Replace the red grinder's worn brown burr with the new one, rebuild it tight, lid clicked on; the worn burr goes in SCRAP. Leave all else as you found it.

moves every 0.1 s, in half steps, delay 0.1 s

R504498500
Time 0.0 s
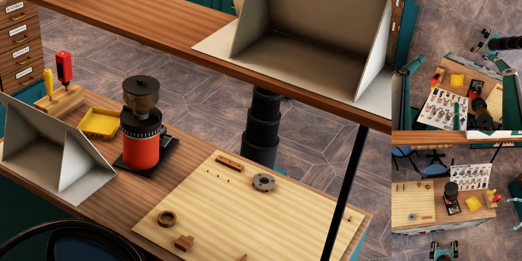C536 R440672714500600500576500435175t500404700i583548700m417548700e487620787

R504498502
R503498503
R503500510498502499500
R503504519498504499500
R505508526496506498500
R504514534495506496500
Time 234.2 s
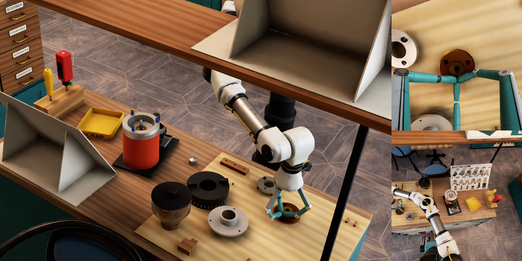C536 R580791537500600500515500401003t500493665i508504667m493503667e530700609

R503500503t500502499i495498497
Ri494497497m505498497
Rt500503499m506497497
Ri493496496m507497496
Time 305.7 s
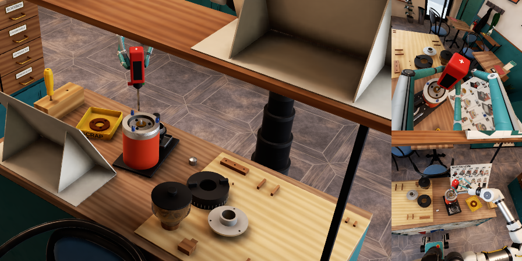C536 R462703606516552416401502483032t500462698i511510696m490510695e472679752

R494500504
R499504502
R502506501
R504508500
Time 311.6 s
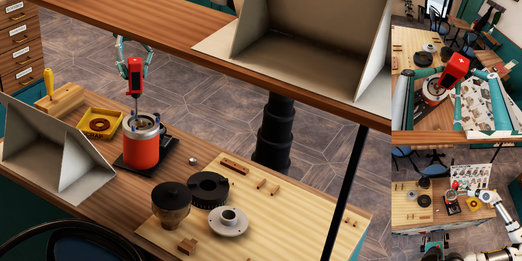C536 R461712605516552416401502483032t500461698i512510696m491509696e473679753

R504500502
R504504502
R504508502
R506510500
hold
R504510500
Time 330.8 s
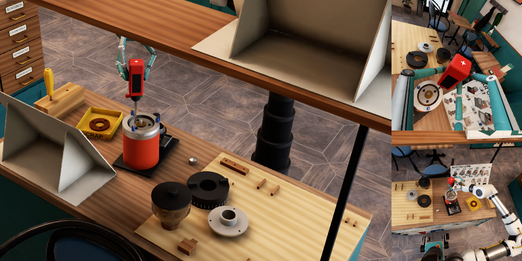C536 R462707594510554416402493483029t500464697i502512694m494512695e467678742

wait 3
Ri479469483m530472479
hold
hold
R508496501
R512496503
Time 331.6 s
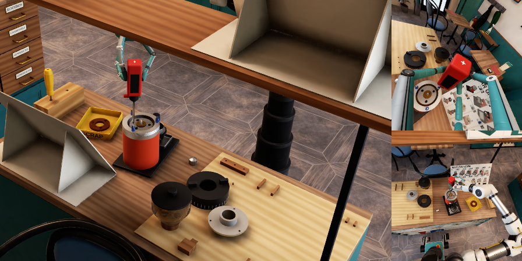C536 R462707594510554416401493484029t500464697i502512694m494512695e467678742

R516496504
R517498505
R516500504i480469483m530472480
R512504503
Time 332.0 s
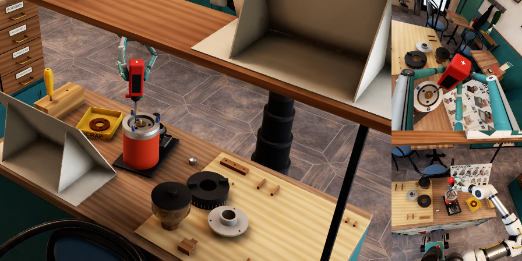C536 R464707594510554416401493484029t500464697i502512694m494512695e467678743

R508506501
R506508500
R504510502
R504510502i481468484m529472481
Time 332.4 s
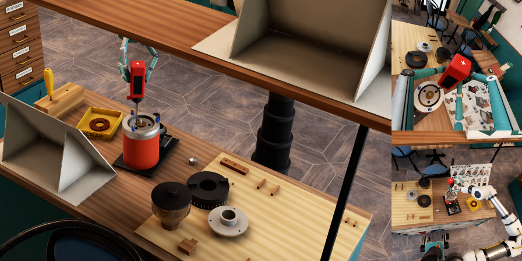C536 R464709594510554416401493484029t500464697i503512694m494512695e467678743

R504510502
R504510502
R506510500
R506510500t500551482
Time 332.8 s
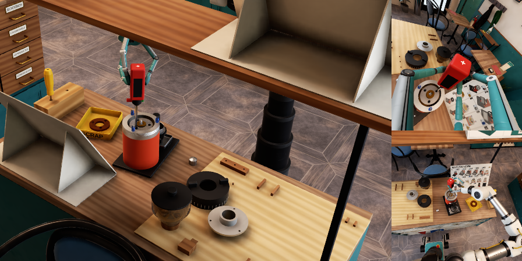C536 R464711594510554416401493484029t500464697i503512694m494512695e467678743

R504496502
hold
R502494501m526472482
hold
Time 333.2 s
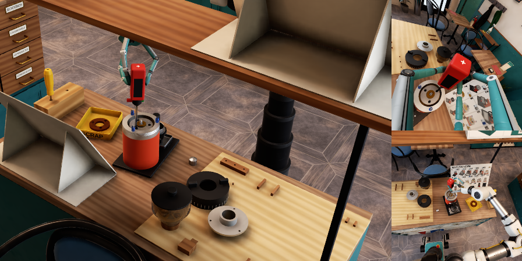C536 R464711595510554416401494484029t500464697i504512694m495512695e467678743

hold
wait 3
R504500500
R504504500
R504508500i481468484
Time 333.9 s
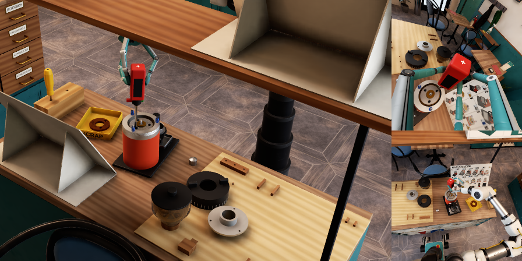C536 R464711594510554416401493484029t500464697i504512694m495512695e467678743

R504510500
R504512502
Rt500551481m525472483
hold
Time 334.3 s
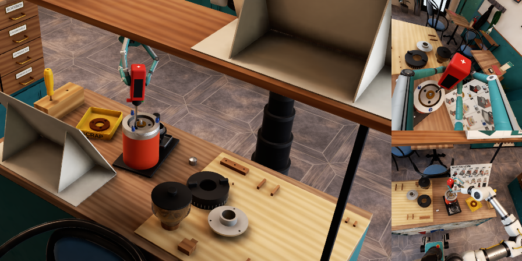C536 R464711594510553416401494484028t500464696i505512694m496512695e467679743

R502510501
R502512501
hold
Rm524472483
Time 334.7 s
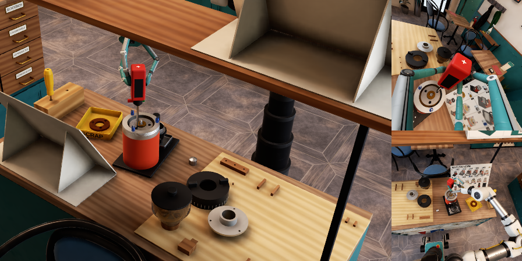C536 R465712594510553416401494484029t500464696i505512694m495512695e467679743

hold
Rm522471484
hold
hold
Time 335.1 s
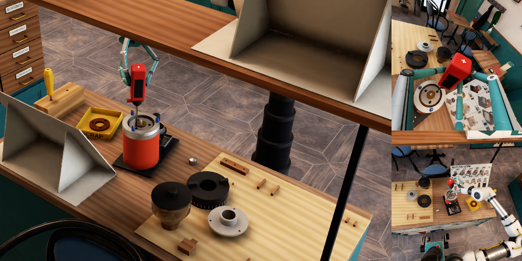C536 R465712595510553416401494484029t500464696i505512694m496512695e467679743

R500512500
hold
hold
Rt500548485i470474480m529473479
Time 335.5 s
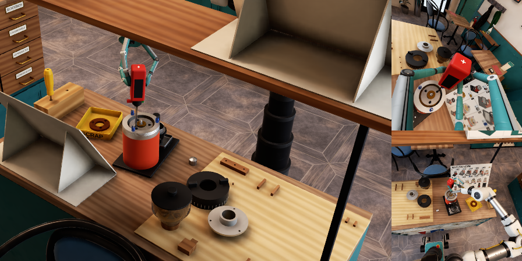C536 R465712595510553416401494484029t500464696i506512694m496512695e467679743

hold
hold
hold
hold
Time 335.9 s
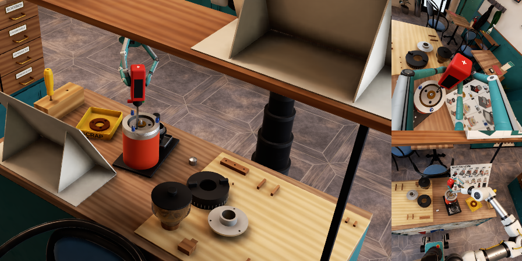C536 R465712595510553416401494484029t500465696i505513694m496513694e467679743

R503510499
R503512499t500548485i472472480m529472479
hold
R500510500
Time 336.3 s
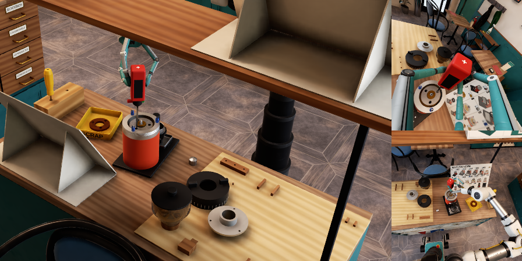C536 R465712594510553416401494484029t500465696i504513694m496513694e467679743

R500510500
hold
R502510501
hold
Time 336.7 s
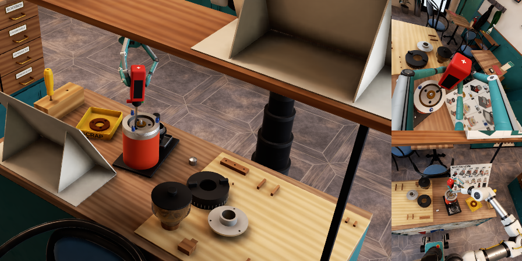C536 R465712594510553416401494484029t500465696i505513694m496513694e467679743

R502512501
hold
hold
hold
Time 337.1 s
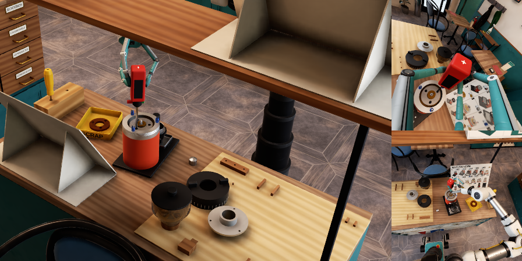C536 R465713595510553416401494484029t500465696i505513694m497513694e467679743

hold
hold
hold
hold
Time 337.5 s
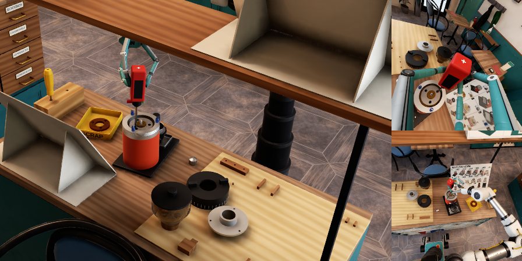C536 R465713595510553416401494484029t500465696i505513694m497513694e467679743

hold
hold
hold
hold
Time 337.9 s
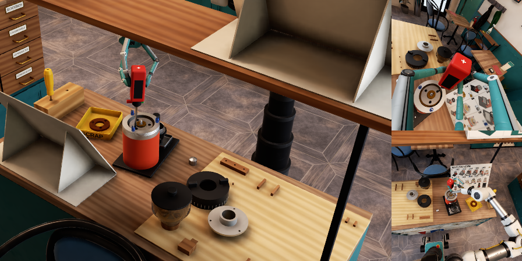C536 R465713595510553416401494484029t500465696i505513694m497513694e467679743

hold
hold
R501512498
hold
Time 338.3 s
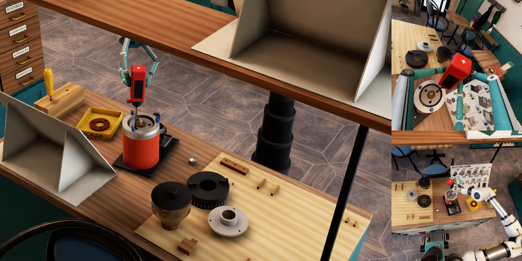C536 R465713595510553416401494484029t500465696i505513694m497513694e467679743

hold
R502510501
hold
R502512501
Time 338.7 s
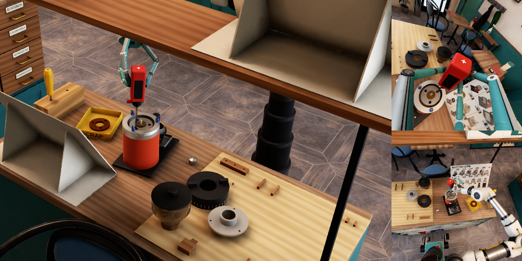C536 R465713594510553416401494484029t500465696i505513694m497513694e467679743

hold
hold
hold
hold
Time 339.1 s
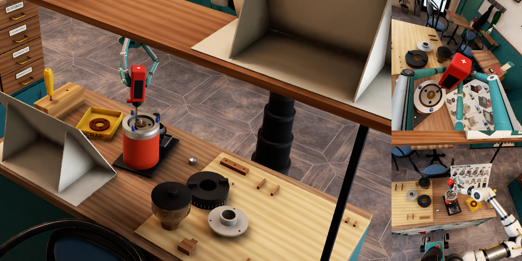C536 R465713594510553416401494484029t500465696i505513694m497513694e467679743

hold
hold
hold
hold
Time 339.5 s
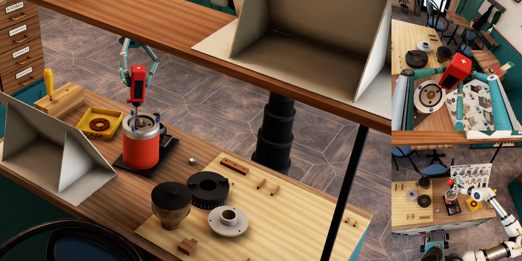C536 R465713594510553416401494484029t500465696i505513694m497513694e467679743

hold
hold
hold
hold
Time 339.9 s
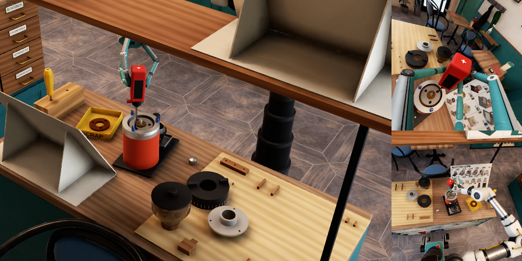C536 R465713594510553416401494484029t500465696i505513694m497513694e467679743

R500510500
hold
hold
hold
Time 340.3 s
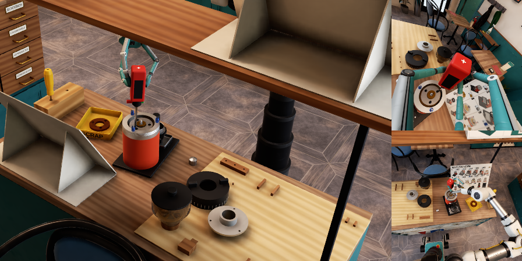C536 R465713594510553416401494484029t500465696i505513694m497513694e467679743

hold
R503502499
R503496499
R501490498503496503500
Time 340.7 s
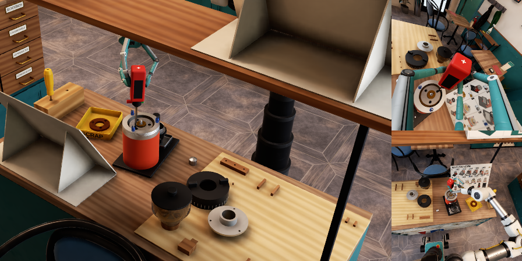C536 R465713595510553416401494484029t500465696i505513694m496513694e467679743

R501486498501490503500
R501486498501484503500
R501486498499480502500
R503488499499478502500i472473481
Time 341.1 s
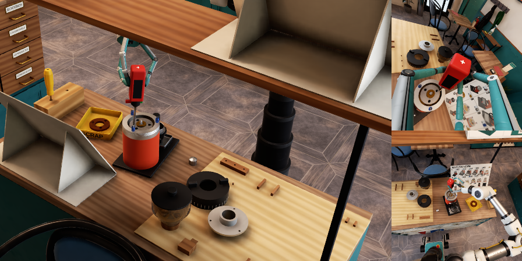C536 R464712594514554417402494479029t500465696i505513694m496513694e467679742

R501490498499478502500
R502490496500478500500
R501490498500480500500
R503492497498484499500
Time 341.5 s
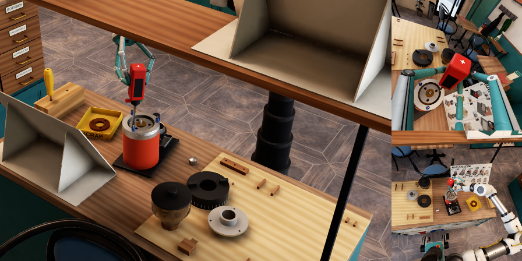C536 R464711594523555420406493468029t500465697i505513694m496513694e465679739

R504494500
hold
hold
hold
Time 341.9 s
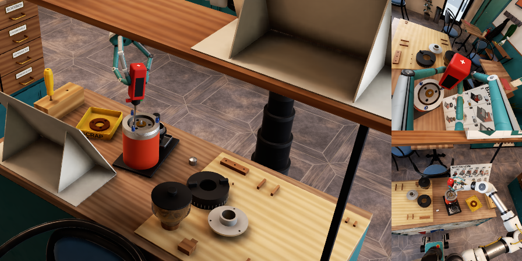C536 R464710594528554421408493463029t500465697i505513694m496513694e465679738

hold
R504484502501508498500
R503474503501516498500
R503472503502528496500
R502480505502534496500
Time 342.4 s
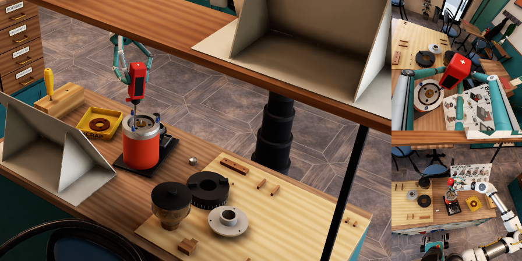C536 R464709594525554419406494467029t500465697i505513694m496513694e465679740

R503488503502530496500
hold
R504494502
hold
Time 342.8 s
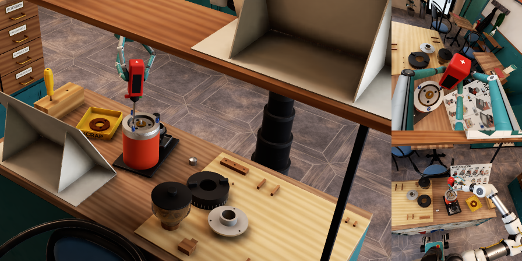C536 R463707594514554417402496481029t500465697i505513694m496513694e466678742

hold
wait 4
R506496500
R512496503
R516498504
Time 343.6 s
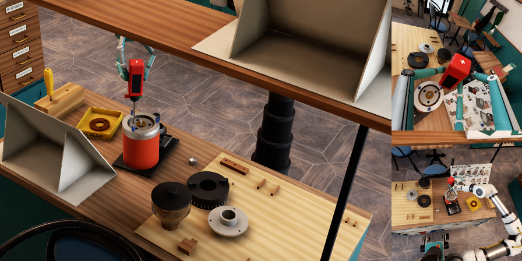C536 R463707594513554417402496481029t500465697i505513694m496513694e467678742

R519498506
R517498505
R514500503
R508504501
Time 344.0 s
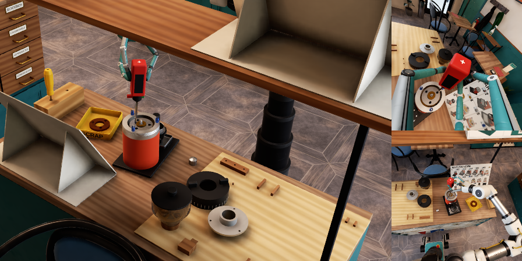C536 R465708595513554417402496482029t500465697i505513694m496513694e467678743

R506508502
R504510502
R504510502
R504510502
